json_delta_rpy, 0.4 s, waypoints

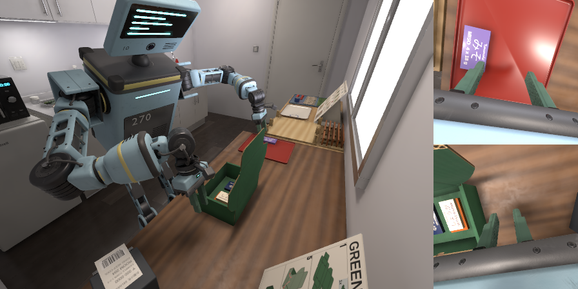R 575 -170 137, 26 4 -96, 15 -99 0, 26. L 442 496 95, 29 5 -96, 17 -99 0, 71. Base. Camera 879 -470 586, -55 68 -49, 78 63 0

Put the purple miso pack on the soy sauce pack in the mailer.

{"right": {"position": {"x": 0.2, "y": -0.3, "z": -0.4}}, "left": {"position": {"x": -13.7, "y": 59.2, "z": -7.2}, "rotation": {"roll": 0.1, "pitch": -1.5, "yaw": 0.0}}, "base": {"forward": -0.1, "left": 0.0, "turn_left": 0.0}}
